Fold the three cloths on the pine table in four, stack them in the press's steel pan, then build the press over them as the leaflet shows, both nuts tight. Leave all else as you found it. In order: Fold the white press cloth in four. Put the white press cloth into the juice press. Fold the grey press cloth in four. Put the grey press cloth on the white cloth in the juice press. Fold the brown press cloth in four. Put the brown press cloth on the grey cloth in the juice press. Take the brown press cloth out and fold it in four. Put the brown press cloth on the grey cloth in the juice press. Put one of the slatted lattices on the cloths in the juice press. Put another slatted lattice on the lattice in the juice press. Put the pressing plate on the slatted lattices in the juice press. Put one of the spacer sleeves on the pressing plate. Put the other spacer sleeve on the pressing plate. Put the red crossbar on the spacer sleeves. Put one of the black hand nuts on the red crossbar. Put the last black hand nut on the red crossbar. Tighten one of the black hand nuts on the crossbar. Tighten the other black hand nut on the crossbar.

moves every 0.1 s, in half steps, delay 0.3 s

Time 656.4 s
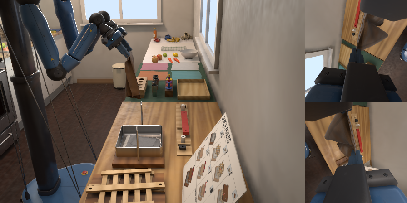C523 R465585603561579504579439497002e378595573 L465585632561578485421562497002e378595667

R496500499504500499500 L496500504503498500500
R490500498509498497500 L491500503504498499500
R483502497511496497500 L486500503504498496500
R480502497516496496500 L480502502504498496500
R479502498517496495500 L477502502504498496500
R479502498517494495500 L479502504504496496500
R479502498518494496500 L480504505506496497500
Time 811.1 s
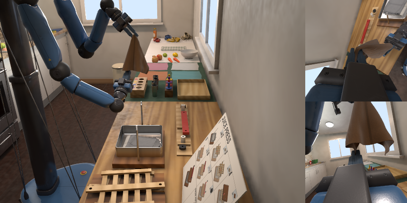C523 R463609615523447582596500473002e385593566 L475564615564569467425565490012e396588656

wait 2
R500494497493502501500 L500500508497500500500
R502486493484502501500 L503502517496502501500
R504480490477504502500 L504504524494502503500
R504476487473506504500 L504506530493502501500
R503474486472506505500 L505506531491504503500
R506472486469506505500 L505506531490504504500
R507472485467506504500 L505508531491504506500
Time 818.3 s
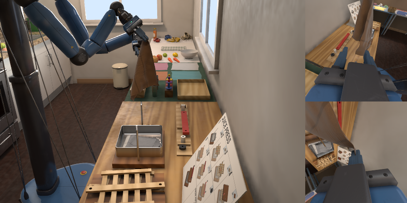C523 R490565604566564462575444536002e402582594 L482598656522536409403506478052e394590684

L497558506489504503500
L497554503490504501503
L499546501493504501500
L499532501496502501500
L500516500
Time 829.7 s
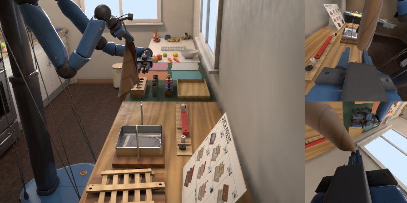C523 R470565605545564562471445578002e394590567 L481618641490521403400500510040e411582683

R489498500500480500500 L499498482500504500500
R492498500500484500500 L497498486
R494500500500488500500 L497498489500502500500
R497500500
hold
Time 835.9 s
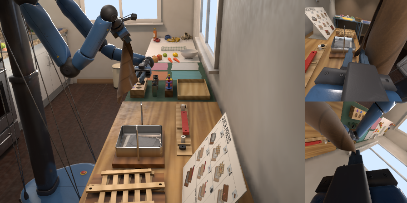C523 R466565605526564572452444568002e399588564 L475618599477514404403500523023e415580666

hold
hold
hold
hold
hold
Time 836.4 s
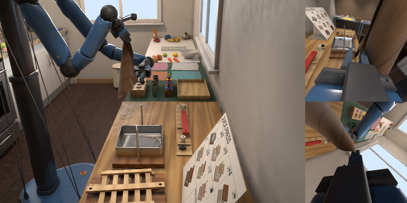C523 R466565605526564572452444568002e399588564 L475618599477514404403500523023e415580666

L499500496
L497502491
L497502491
L499500493
L499498496
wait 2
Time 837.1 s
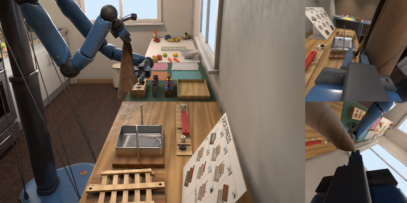C523 R466565605526564572452444568002e399588564 L475618597477514404403500523023e415580665

L500500500500500500477
hold
hold
hold
hold
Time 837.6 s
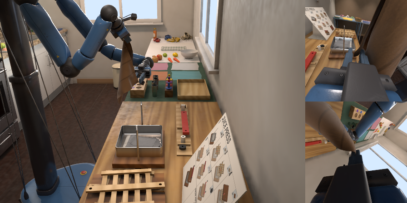C523 R466565605526564572452444568002e399588564 L474618597477514404403500523023e415580665

hold
hold
hold
hold
hold
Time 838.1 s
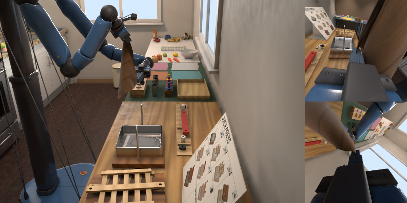C523 R466565605526564572452444568002e399588564 L475618597477514404403500523002e415579665

hold
hold
hold
hold
hold
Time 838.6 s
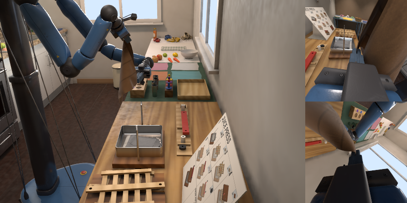C523 R466565605526564572452444568002e399588564 L475618597477514404403500523002e415579665

hold
hold
hold
hold
hold
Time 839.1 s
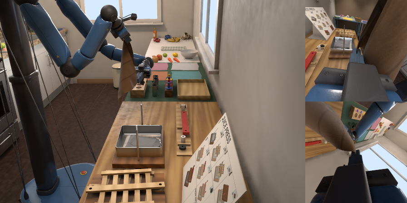C523 R466565605526564572452444568002e399588564 L475618597477514404403500523002e415580665

hold
hold
hold
R500500500500506500500 L499498504501500499500
R501502499500514500500 L498498510504500499500
R500502497500520500500 L500498514507498499500
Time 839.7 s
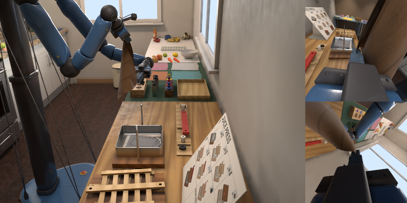C523 R466565605526564572452444568002e399588564 L475618597477514404403500523002e415579665

R499504496500524500500 L500496517509496497500
R500504494501528499500 L497494520509496497500
R502506493500532500500 L497494523510496499500
R502508493500532500500 L500494523510496499500
R503510492499532499500 L500494523510498499500
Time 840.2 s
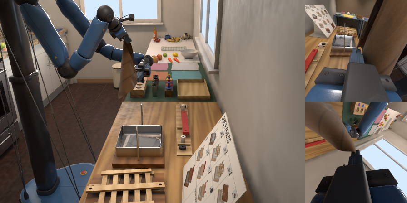C523 R467566604536564567462444574002e394590565 L475618599479519404402500522002e412582667

R502512490499532499500 L498494524511498497500
R500510489500532500500 L495494524511496497500
R499510490503532503500 L495492524510496496500
R499512490504530504500 L497492525513494493500
R497516489504530507500 L497492528517490492500
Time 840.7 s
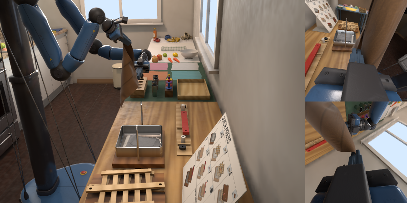C523 R467569602555564553485445582002e384593567 L474616606482529406402500518002e406585669

R497518489507530510500 L492492530519490490500
R496518487508528511500 L491490531519490488500
R495520486510528513500 L490488532520488486500
R495522486510528513500 L488488534519488488500
R495524486508528511500 L485490534519488488500
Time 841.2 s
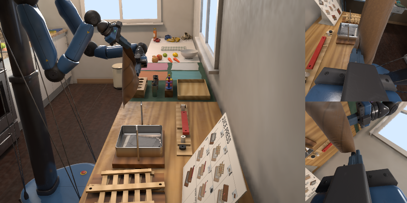C523 R467573598565566537516441579002e376595568 L473614614493545411401505511002e396590672

R496524487508528511500 L485490534519488488500
R495524489508528511500 L487488532519488488500
R493524487508528511500 L487486532519488488500
R493524487510528513500 L488488531520490486500
R493524490511526512500 L490488530523490486500
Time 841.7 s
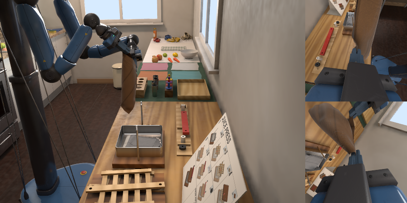C523 R466579595566570526540438567002e373595568 L469611623508560420401515502002e387593673

R494522491511526509500 L490490530524490488500
R493522493511526509500 L491490528526490486500
R493524493513524510500 L491490528526490486500
R493524493514524509500 L490488530526488486500
R493522493514524509500 L491488528527488485500
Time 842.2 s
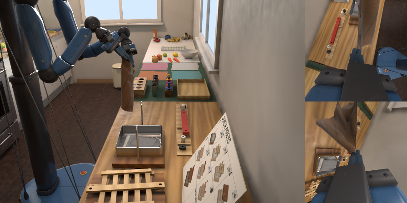C523 R464586592564575516562437548002e370596568 L466608632524573436404528496002e378595673

R492522494514522509500 L492486527527490485500
R490524493513524510500 L491488528526490486500
R492524494513524510500 L491488528526490486500
R490524496513524507500 L492486527526490486500
R492522497511522506500 L493486524524490488500
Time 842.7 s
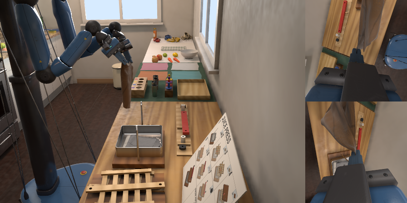C523 R462592590560579512576439524002e367596567 L464605640540582459409542495002e371596673

R493520496510518507500 L493488521521492488500
R494514497507514507500 L495492515517494492500
R496510499504510504500 L498492513513494493500
R499506499503506503500
hold
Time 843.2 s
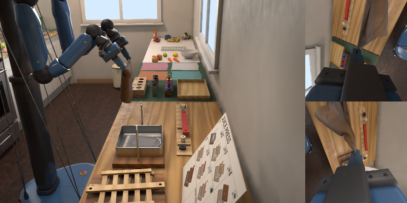C523 R460599589556582509583444500002e364596566 L461601647553583482416553498002e365596673

hold
hold
hold
hold
hold
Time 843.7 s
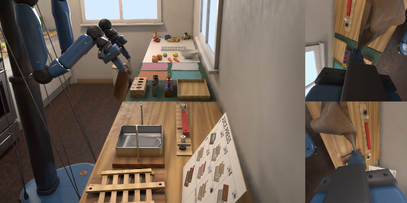C523 R459600589554584508584446494002e364596566 L461600648556582488417556499002e364596673

hold
hold
hold
hold
hold
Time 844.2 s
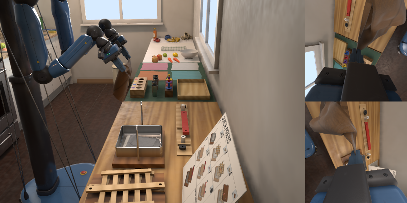C523 R459600589554584508584446494002e364596566 L461600648556582488417556499002e364596673

hold
hold
hold
hold
hold
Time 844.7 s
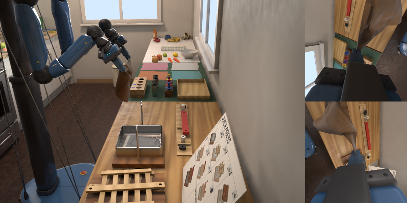C523 R459600589554584508584446494002e364596566 L461600648556582488417556499002e364596673

hold
hold
hold
hold
hold
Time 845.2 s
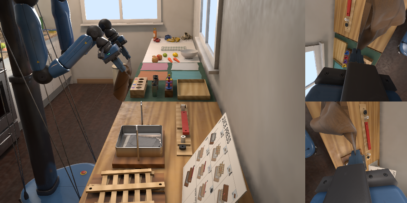C523 R459600589554584508584446494002e364596566 L461600648556582488417556499002e364596673

hold
hold
hold
hold
R559492495483484508500 L558494500504500510500
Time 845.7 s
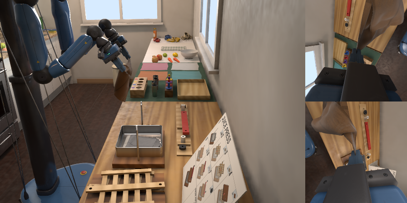C523 R459600589554584508584446494002e364596566 L461600648556582488417556499002e364596673

R619486494466468516500 L619488499505500520500
R642486494459462520500 L641488500507498524500
R598494495449456519500 L598494500505498520500
R535496496443450516500 L537496501503500511500
R494490500460464508500
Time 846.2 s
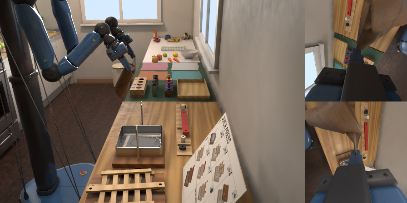C523 R474598588547588502587453516002e389592572 L476598648548587491412548501002e390592667

R476488501486488500500 L476490501
R431498503512512489500 L429498502500500492500
R384512504529530478500 L383512502499500484500
R368516502536540474500 L368516502498500480500
R412508501543548478500 L414506503500500483500
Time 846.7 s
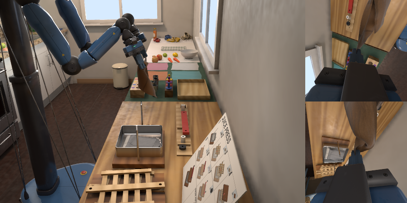C523 R481598588541590486581471550002e390591575 L482598648542590492409542501002e390592667

R470500501545550487500 L470500501500500489500
R501502501530532493500
R510504502510512499500
hold
hold
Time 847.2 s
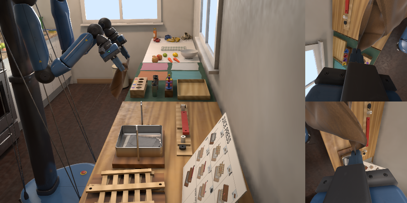C523 R458600588554584498584446501002e365596567 L460600648555583492416555501002e366596673

R494498500501500499500 L494498500
hold
hold
hold
hold
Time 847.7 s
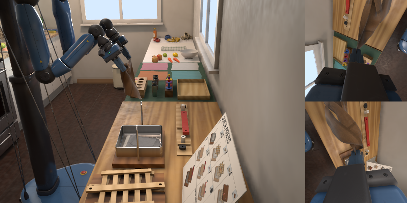C523 R459600589554584499584446497002e365596567 L461600649554584492416554501002e366596673

hold
hold
hold
hold
hold
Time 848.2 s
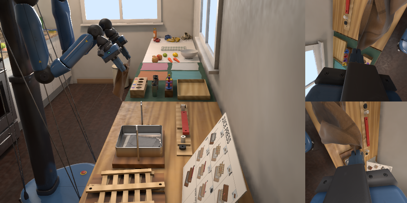C523 R459600589554584499584446497002e365596567 L461600648554584492416554501002e366596673

hold
hold
hold
hold
hold
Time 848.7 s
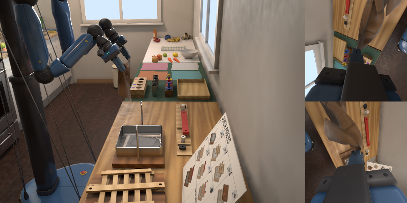C523 R459600588555584499584445497002e365596567 L461600648554584492416554501002e366596673

hold
R500498500
hold
hold
hold
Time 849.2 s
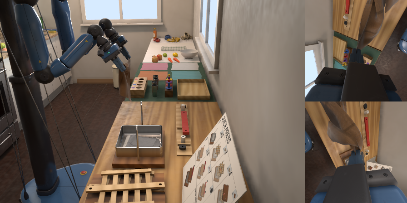C523 R459600588555584499584445497002e365596567 L461600648554584492416554501002e366596673

hold
hold
hold
hold
hold
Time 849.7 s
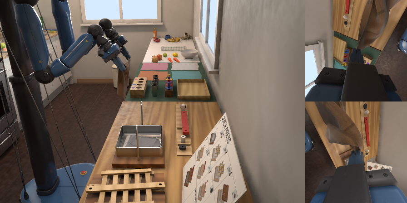C523 R459600589554584499584446497002e365596567 L461600648554584492416554501002e366596673

hold
hold
hold
hold
hold
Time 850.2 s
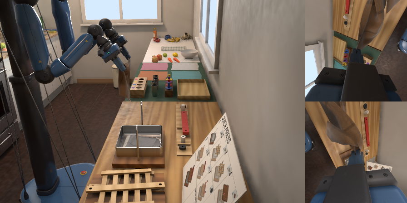C523 R459600589554584499584445497002e365596567 L461600648554584492416554501002e366596673

hold
hold
hold
hold
R499500501501504499500 L511500497500504500500
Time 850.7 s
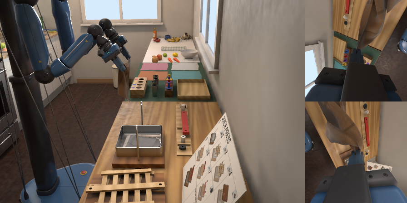C523 R459600589554584499584445497002e365596567 L461600648554584492416554501002e366596673

R499500501504510499500 L523500495501510501500
R499500504506514500500 L534498492500516503500
R499500504506518500500 L543498489500520503500
R497500506507520499500 L547498488500524503500
R497500506510522499500 L548498487501524504500
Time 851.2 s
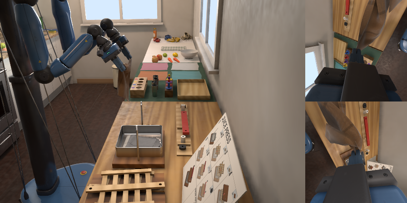C523 R459600589555584498583445492002e365596567 L464600648553584489416554505002e371596671

R497498506510522499500 L550496488503524503500
R497498506508522500500 L550496488501524501500
R496500507508522500500 L548498487500526503500
R497500506509522497500 L548498487501524504500
R497500506507520499500 L545498489501522504500
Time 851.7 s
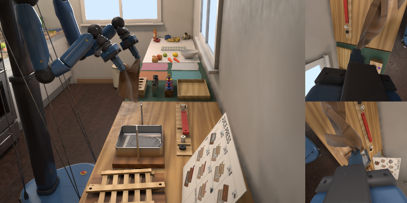C523 R459600590555583493580446474002e366596568 L476600645547586480417551523002e384594669

R497500506506516500500 L538498491501520501500
R497500503506512500500 L527498493501514501500
R497498500504510499500 L520498495501510501500
R497498500 L510498499500506500500
hold
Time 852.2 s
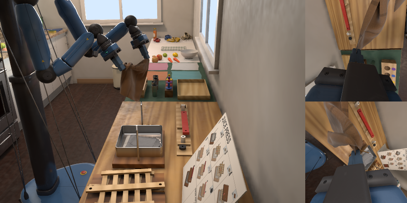C523 R458600592553584489572448454002e367596569 L490600641538588471423547542002e400588668

hold
hold
R500500500
hold
hold
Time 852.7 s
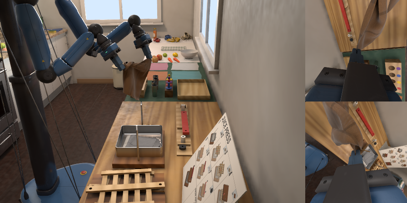C523 R457600592554584488570448451002e367596569 L492600641537588470424547545002e402587668

hold
hold
hold
hold
hold
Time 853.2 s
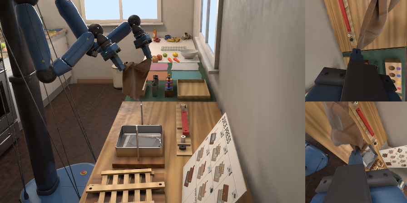C523 R458600592554584488570448451002e367596569 L492600641537588470424547545002e402587668

hold
hold
hold
hold
hold
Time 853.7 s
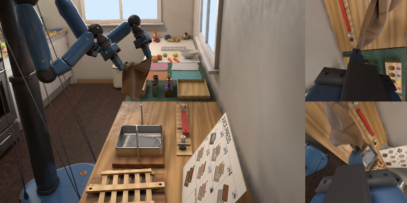C523 R458600592554584488570448451002e367596569 L492600641537588470424547545002e402587668

hold
hold
hold
hold
hold
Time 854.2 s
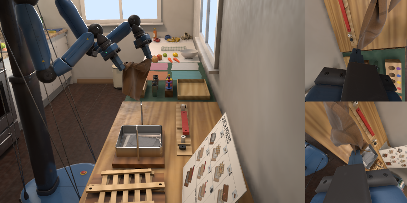C523 R458600592554584488570448451002e367596569 L492600641537588470424547545002e402587668

hold
hold
hold
hold
hold
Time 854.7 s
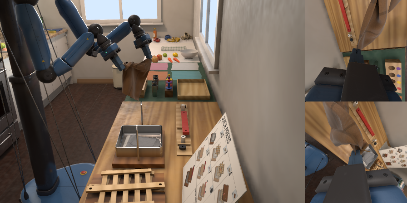C523 R458600592554584488570448451002e367596569 L492600641537588470424547545002e402587668

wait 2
R501502501501496499500 L500492497501498499500
R504504501503488500500 L500484494503496494500
R506506503503482500500 L502476493503494492500
R508506506503478500500 L502472490502490490500
R510508507504476499500 L500468489502490487500
